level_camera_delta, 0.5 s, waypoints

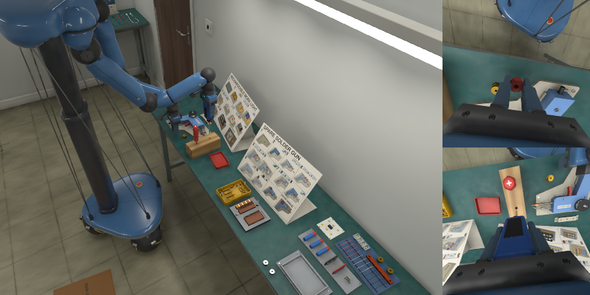R -56 1030 1391, 0 100 0, -55 0 83, 46. L -266 1242 1494, -1 100 0, -49 0 87, 24. Base. Camera 1289, 1 68 73, 100 -1 0

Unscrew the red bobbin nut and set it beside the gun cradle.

R500499500500500500490 L499532500500500499514 B500500500
